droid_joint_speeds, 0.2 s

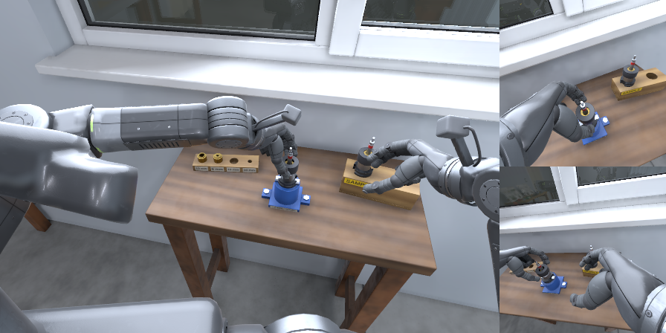R joints -12 61 68 127 -90 85 -123, 367 -416 188, 32 60 -73, 88 -47 0, 60, tips 15 9 124, 23 84 125, 7 84 125, -10 40 66, -21 39 59. L joints 112 -10 -92 79 70 -57 89, 473 -279 124, -12 -40 -91, -95 30 0, 51, tips 15 -14 124, 24 -80 125, 7 -80 125, -10 -41 60, -22 -41 54. Torso joints 178. Camera 9 -175 586, 71 -3 -71, -7 -100 -2

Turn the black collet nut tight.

[0.01, 0.09, -0.08, -0.01, 0.03, -0.05, -0.08, 0.40, 0.000, 0.015, 0.000, 0.000, 0.000, 0.000, 0.000, 0.000, 0.000, 0.000, 0.000, 0.000, 0.000, 0.000, 0.000, 0.04, 0.00, 0.05, -0.02, 0.06, -0.04, -0.05, 0.47, 0.000, 0.000, 0.000, 0.000, 0.000, 0.000, 0.000, 0.000, 0.000, 0.000, 0.000, 0.000, -0.005, -0.004, 0.000, 0.000]
